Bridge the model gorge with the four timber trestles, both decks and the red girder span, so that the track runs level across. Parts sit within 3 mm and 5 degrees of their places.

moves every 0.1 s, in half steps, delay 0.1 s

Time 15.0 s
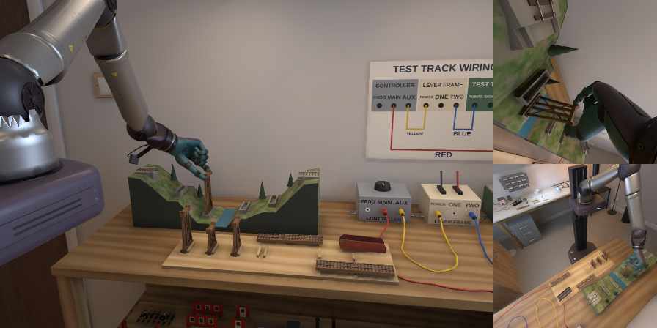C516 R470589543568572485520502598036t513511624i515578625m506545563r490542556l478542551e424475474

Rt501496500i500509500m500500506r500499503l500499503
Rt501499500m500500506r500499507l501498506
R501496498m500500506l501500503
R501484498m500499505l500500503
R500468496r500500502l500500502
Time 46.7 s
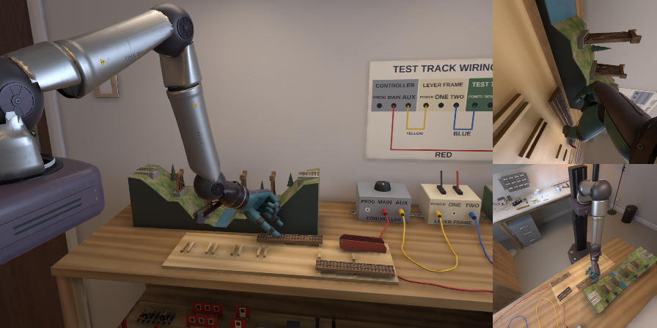C516 R519616499571569485521500598035t515513624i515582626m506543574r490540566l478539559e465492464

R511536497t500504500i500495500m500500499r500500499l501500499
Rt500501500i499498500m500500501r500500501l501500500
Rt500504499i500496499m500501500r499500500
Rt500499500i500501500m500500501r500500501
Rt500499500i500501500
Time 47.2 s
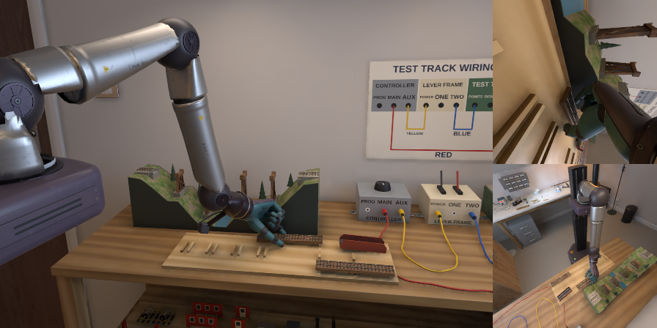C516 R521620499571569486521499598031t515515624i515579625m506543575r490540566l479539559e466496465

hold
Rt500505500i500495500
hold
Rt500505500i500495500
Rt500504500i500495500
Rt500504500i500495500
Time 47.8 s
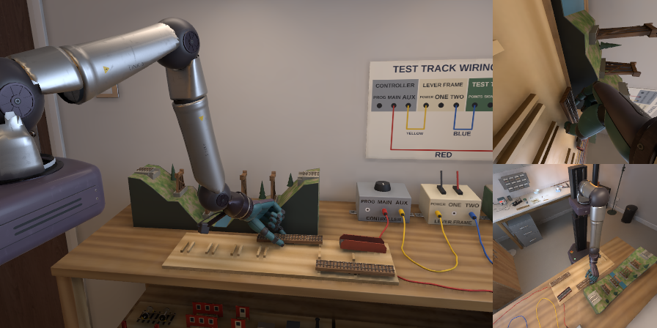C516 R521620499571569486521499598022t515521624i515572626m506543575r490540566l479539559e466497465

Rt500504500i500495500
Rt500504500i500494500
Rt500502499i500497499
Rt501506498i501493498m500500498r500500498l500500499
Rt501511498i501489497m500500497r500500497l500500497
R499496497t501512498m500500497
R499486497m500500497r500500497l501500497
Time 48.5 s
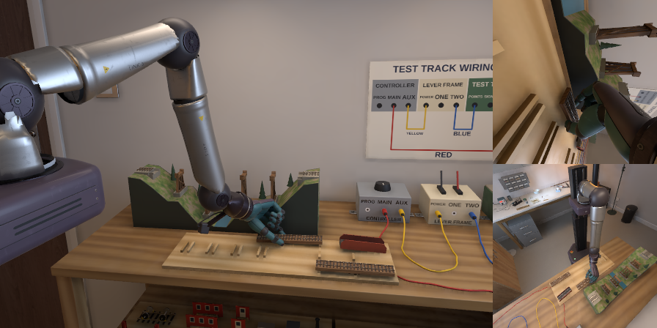C516 R521620499571569486521499598019t515523624i515569625m506543572r490540564l479539557e466496465

R499474497m500500497r500500497
R499454497i502489498m500500497l501501498
R500436500m500500497r500500497l500500498
R500408500e484418480
R500386500m500500497r499500497l500500498e476400473
